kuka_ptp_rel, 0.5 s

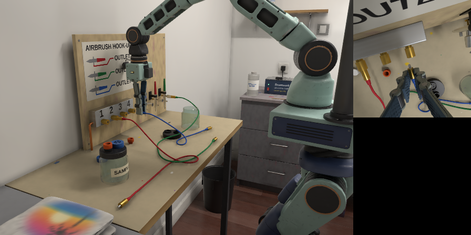R joints -22 47 -12 76 10 58 0, 609 147 113, 0 -1 -100, 14 -99 1, 11. Torso joints 378. Base. Camera -136 971 407, 55 -79 -29, -82 -57 0

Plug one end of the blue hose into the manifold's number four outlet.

PTP_REL {A1 1.24, A2 1.28, A3 0.08, A4 -2.48, A5 0.01, A6 1.18, A7 -0.81}
GRIP(0.0)
